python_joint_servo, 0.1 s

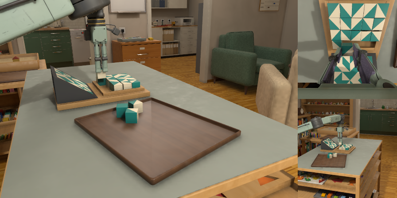R joints 7 111 -90 86 -69 91 79, 665 341 102, 0 0 -100, 0 -100 0, 31. Torso joints 579. Base. Camera 472 -538 272, 38 86 -33, 91 -41 -2
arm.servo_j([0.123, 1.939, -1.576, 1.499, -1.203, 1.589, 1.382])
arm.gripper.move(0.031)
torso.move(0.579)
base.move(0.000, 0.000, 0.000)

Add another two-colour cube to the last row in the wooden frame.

arm.servo_j([0.124, 1.937, -1.578, 1.501, -1.206, 1.585, 1.382])
arm.gripper.move(0.028)
